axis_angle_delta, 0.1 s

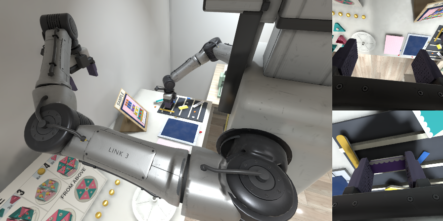R 467 -429 35, 0 0 -100, 6 -100 0, 55. L 606 35 465, 0 0 -100, 0 -100 0, 94. Base. Camera 111 383 763, 32 -67 -67, -92 -40 -4

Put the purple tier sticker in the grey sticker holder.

right position: 0.0 0.0 -0.5; gripper: 4.5
left position: 0.0 0.0 0.0
base: 0.0 0.0 0.0
